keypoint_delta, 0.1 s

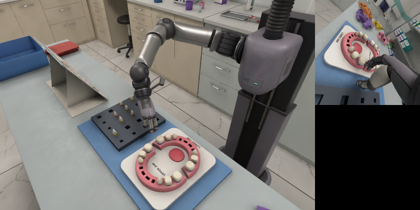R -50 558 554, 0 100 1, 23 1 -97, 39, tips 13 13 105, 20 65 105, 5 65 106, -9 34 55. Base. Camera 645, -3 64 77, 100 5 0

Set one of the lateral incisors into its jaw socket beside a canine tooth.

R481500526514500506487500494t500500500i500500500m500500500r500500500 B500500500
